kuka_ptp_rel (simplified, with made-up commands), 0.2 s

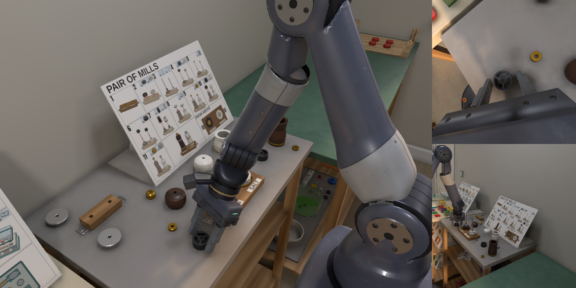R joints 5 40 117 61 31 49, 406 72 16, 15 43 -89, 94 -33 -1, 55. Torso joints 532. Base. Camera 95 489 648, 45 -68 -58, -83 -55 1

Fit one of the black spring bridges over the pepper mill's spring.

PTP_REL {A1 0.01, A2 -0.17, A3 0.12, A4 -0.24, A5 0.03, A6 0.24}
GRIP(14.9)
